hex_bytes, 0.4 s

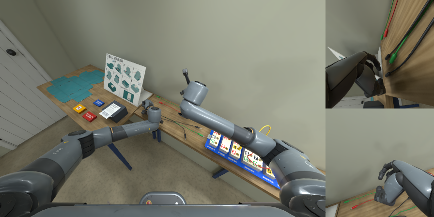R 130 390 475, -41 69 60, 89 16 42, 9, tips 17 29 107, 26 64 109, 6 44 75, -13 40 66. L -140 594 533, -67 69 28, -21 19 -96, 12, tips 17 -26 107, 26 -66 109, 6 -44 75, -13 -40 67. Base. Head 0 48. Camera 622, 0 74 67, 100 0 0

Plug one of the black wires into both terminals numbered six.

800800800800800800E8780080080080080080080080080080080080086581A8718087E480FDE3800800800800800800800800800800800800800800800800800
